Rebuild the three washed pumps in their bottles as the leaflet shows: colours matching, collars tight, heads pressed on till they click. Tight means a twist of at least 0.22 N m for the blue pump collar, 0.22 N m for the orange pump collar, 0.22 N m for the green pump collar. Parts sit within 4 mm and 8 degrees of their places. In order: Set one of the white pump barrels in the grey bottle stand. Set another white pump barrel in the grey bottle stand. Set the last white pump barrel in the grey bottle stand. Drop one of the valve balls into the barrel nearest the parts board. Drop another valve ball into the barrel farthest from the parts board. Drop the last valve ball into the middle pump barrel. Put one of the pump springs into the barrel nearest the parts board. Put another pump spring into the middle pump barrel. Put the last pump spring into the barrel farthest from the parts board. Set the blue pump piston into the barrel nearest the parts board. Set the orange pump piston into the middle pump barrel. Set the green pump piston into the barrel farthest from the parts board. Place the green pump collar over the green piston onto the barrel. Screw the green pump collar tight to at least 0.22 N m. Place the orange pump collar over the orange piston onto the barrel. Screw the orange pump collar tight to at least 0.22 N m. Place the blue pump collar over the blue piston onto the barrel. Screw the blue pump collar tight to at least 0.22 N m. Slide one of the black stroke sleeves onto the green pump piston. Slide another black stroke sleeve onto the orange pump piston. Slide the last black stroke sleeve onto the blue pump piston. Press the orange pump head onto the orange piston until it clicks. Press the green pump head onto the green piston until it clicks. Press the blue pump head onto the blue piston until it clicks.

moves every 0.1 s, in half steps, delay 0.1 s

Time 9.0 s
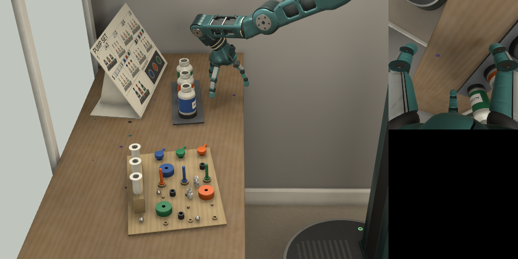C534 R510756704500600500400500502148t500416653i573542653m427542653e546679671

hold
R499500502500494500500t500506500i495497500m505497500
R496502502502488501500t500512500i490494500m510494500
R494506505503480500500t500511500i490494500m510494500
R492512507503470500500t500509500i491495500m509495500
R490512507504466501500t500506500i491495500m509495500
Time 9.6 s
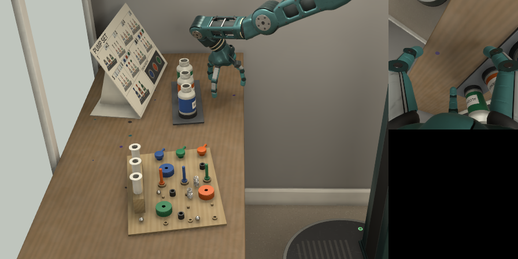C534 R509757705500600501401500486126t500429653i561536653m438536653e545679670

R492514507504466501500t500505500i491495500m509495500
R495508504503466502500t500505500i491495500m509495500
R498502499503466502500t500507500i491495500m509495500
R504494491503466502500t500508500i491495500m509495500
R509484484502466501500t500508500i490494500m510494500
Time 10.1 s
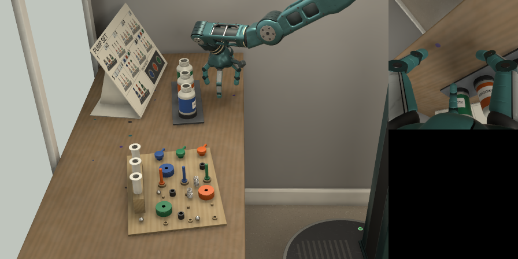C534 R508759705498600504409499458101t500437653i549529653m451529653e549686666

R514476478503466500500t500508500i490494500m510494500
R513470475504466501500t500508500i490494500m510494500
R513466472502468501500t500508500i490494500m510494500
R510462473502466501500t500509500i489494500m511494500
R507458473502466501500t500512500i490494500m510494500
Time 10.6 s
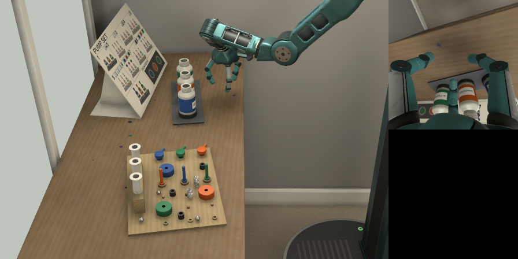C534 R511750698495600505430500429067t500451653i533519653m467519653e561701655

R500456473502466501500t500512500i495497500m505497500
R487452470502466501500t500513500i497498500m503498500
R473446470502466501500t500505499i493496498m507496498
R456444465500468500500t500516494i478487490m522487490
R440448460498470499500t500502499i499499499m501499499
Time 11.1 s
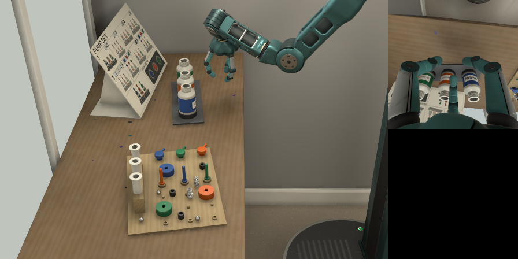C534 R506736690493600504456501410036t500468651i520512650m480512650e560702650

R426454452497476498500t500501501i506504502m494504502
R420464446496482495500
R420474443498488493500
R420478443498492493500
R431482452498494493500
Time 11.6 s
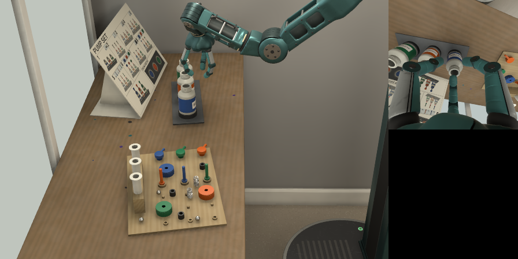C534 R487727677497600501471500404044t500469652i526515652m474515652e547692647

R449486465498496496500
R471492479498498499500
R490496493
hold
hold
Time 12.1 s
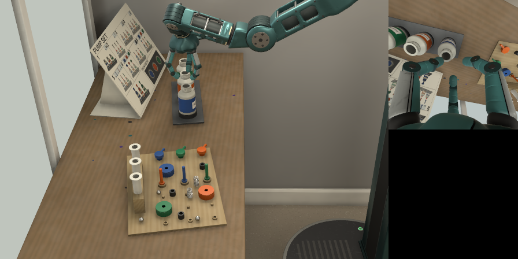C534 R478725670500600500473500404045t500469652i526515652m474515652e537680643

hold
B499500506
B496500521
R501500498 B492500540
B490500552
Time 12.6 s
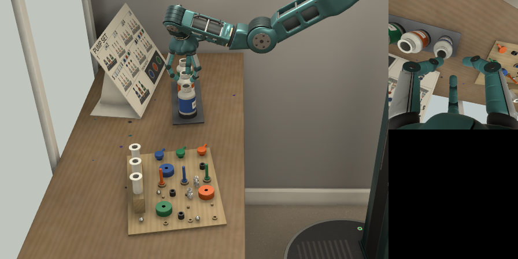C534 R477725661500600500479500402045t500469652i526515652m474515652e538680638

R504498495 B490499555
R501498496 B491500547
R498500499 B494500531
R498502506 B499500514
R497502508 B509500511
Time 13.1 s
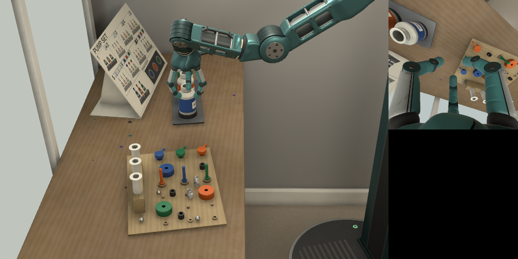C534 R479724638500600500494500400045t500469652i526515652m474515652e542680625

R496502505 B523500523
R494504495 B537501540
B548502554
B556503561
B557503563
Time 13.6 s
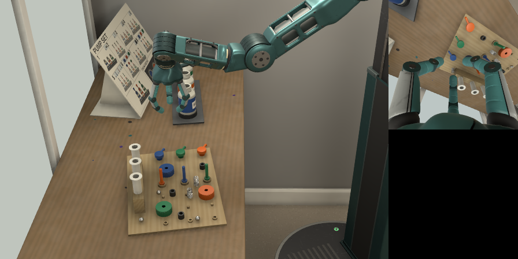C534 R459725608500600500509500400045t500469652i526515652m474515652e524680605

B554503559
B546502551
B536502539
B522501524
hold
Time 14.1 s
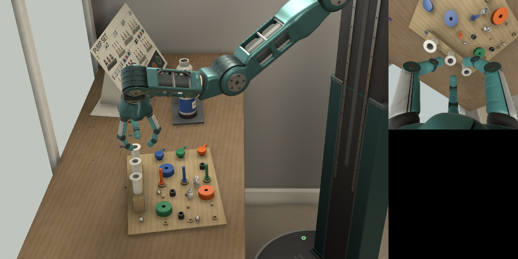C534 R444725571500600500527500404045t500469652i526515652m474515652e509680580

R504494508
hold
R504496505
hold
hold
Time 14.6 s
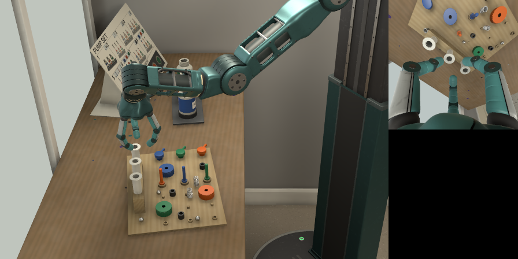C534 R445724573500600500526500404045t500469652i526515652m474515652e509680581

hold
hold
hold
R500490490500492500500
R496486475500482500500
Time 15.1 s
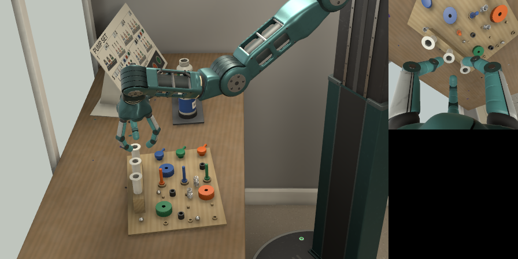C534 R444724572500600500529500404045t500469652i526515652m474515652e509680580

R494486458500474500500
R493490450500468500500
R492492447500464500500
R493496452500466500500
R495510466499478502500
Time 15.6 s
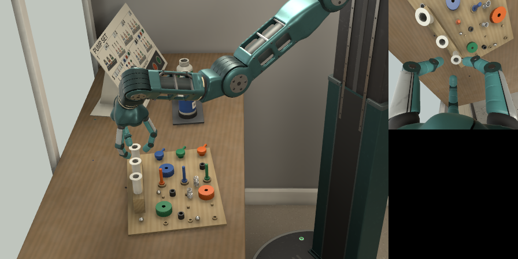C534 R443721559500600500555500417045t500469652i526515652m474515652e509677574

R498524483499488502500
R500524493
R498514496500498500500
hold
hold
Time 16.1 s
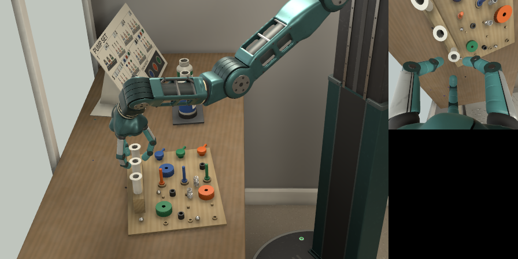C534 R442726557500600500560500420045t500469652i526515652m474515652e510677573

hold
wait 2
R501518498
R501538498
R502548497
R502552497
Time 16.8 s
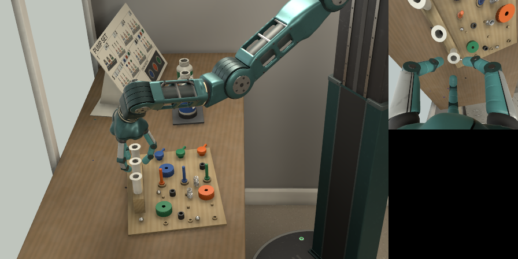C534 R442731557500600500560500420045t500469652i526515652m474515652e511678573

R502548497
R501542498
R500530500
R500522500
R499516502
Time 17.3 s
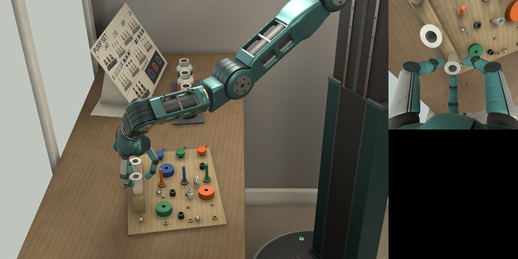C534 R443742556500600500560500420045t500469652i526515652m474515652e511678573

R500512500
hold
hold
Rt500503500i498499500m502499500
Rt500508500i493496500m507496500
Rt500512500i490494500m510494500
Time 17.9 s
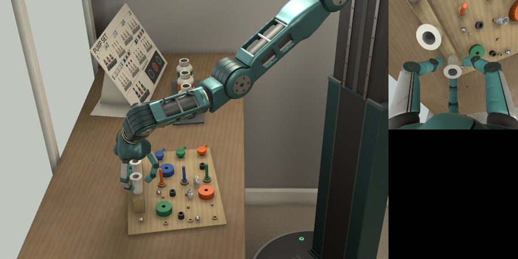C534 R442744556500600500560500420043t500471652i526515652m474515652e511677573

Rt500512500i490494500m510494500
Rt500501499i498499499m502499499
Rt500505498i492496497m508496497
Rt500510495i487493493m513493493
Rt500514495i484490492m516490492
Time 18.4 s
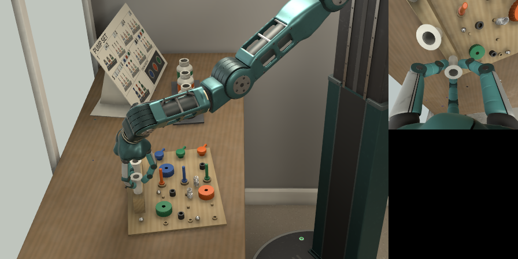C534 R442744556500600500560500420022t500480652i517510652m483510652e511677573

Rt500512495
hold
hold
R500474500
R500446503
